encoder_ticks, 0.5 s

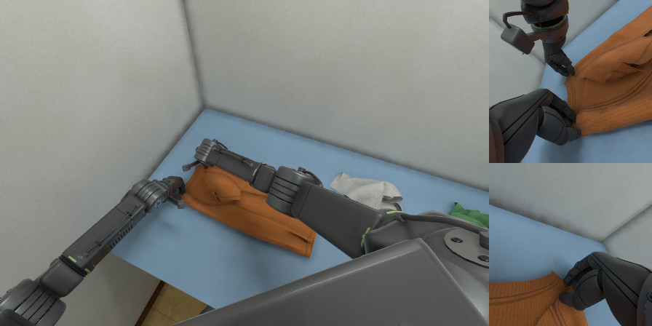R joints 45 -1 -55 42 11 -45 43, 628 -16 814, 0 0 -100, 100 9 0, 13, tips 12 25 104, 18 52 105, 4 50 105, -11 52 102, -23 51 92. L joints 31 28 -59 85 24 -47 29, 521 89 815, 0 0 -100, -91 42 0, 9, tips 12 -27 105, 18 -48 106, 3 -49 105, -10 -47 102, -24 -51 91. Torso joints 835. Base. Head -17 54. Camera 121 -21 1495, 56 -17 -81, -29 -96 0
2555,2040,1422,2527,2171,1535,2541,13,12,25,104,18,52,105,4,50,105,-11,52,102,-23,51,92,2395,2367,1378,3012,2320,1510,2373,9,12,-27,105,18,-48,106,3,-49,105,-10,-47,102,-24,-51,91,835,0,0,2048,1853,2666

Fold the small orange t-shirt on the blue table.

2543,2051,1420,2554,2163,1525,2549,0,13,32,104,18,43,105,4,41,106,-11,42,102,-23,40,92,2403,2356,1377,2990,2324,1517,2366,0,12,-32,104,18,-39,104,3,-39,106,-11,-39,102,-23,-42,92,834,0,0,2048,1854,2666
